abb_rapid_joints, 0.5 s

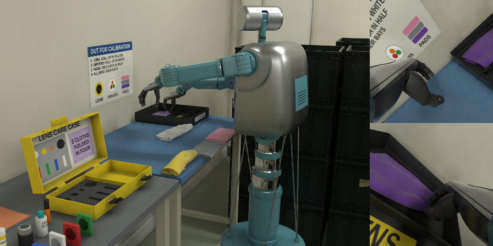R joints 61 2 -24 34 14 -44 10, 718 -164 846, 11 1 -99, 99 9 11, 1, tips 17 42 121, 21 58 124, 4 58 123. L joints 84 34 -87 93 40 -72 75, 611 169 962, 8 1 -100, -98 -15 -9, 60, tips 15 -9 124, 21 -84 125, 4 -84 125. Torso joints 324. Base. Camera -749 1958 1462, 52 -81 -26, -84 -54 1
T_ROB_R: MoveAbsJ [61.5,1.7,-24.4,34.3,13.8,-44.1,10.0], vmax, fine, tool0;
T_ROB_R: g_MoveTo 1.4;
T_ROB_R: Set_thumb [16.9,41.5,121.5];
T_ROB_R: Set_index [21.2,58.0,124.2];
T_ROB_R: Set_middle [4.0,57.8,123.5];
T_ROB_L: MoveAbsJ [84.4,34.4,-87.1,92.8,39.6,-72.3,74.8], vmax, fine, tool0;
T_ROB_L: g_MoveTo 59.9;
T_ROB_L: Set_thumb [15.0,-9.4,124.3];
T_ROB_L: Set_index [21.3,-84.2,125.4];
T_ROB_L: Set_middle [4.1,-84.4,125.3];
Set_torso [324.0];
Set_base [0.0,0.0,0.0];

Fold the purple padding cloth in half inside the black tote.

T_ROB_R: MoveAbsJ [59.3,2.5,-24.5,38.2,13.0,-44.4,11.0], vmax, fine, tool0;
T_ROB_R: g_MoveTo 0.0;
T_ROB_R: Set_thumb [17.9,61.4,112.7];
T_ROB_R: Set_index [20.1,42.4,118.3];
T_ROB_R: Set_middle [4.5,51.3,121.4];
T_ROB_L: g_MoveTo 60.1;
T_ROB_L: Set_thumb [15.0,-9.2,124.3];
T_ROB_L: Set_index [21.3,-83.5,125.4];
T_ROB_L: Set_middle [4.1,-83.8,125.3];
Set_base [0.0,-0.1,0.0];
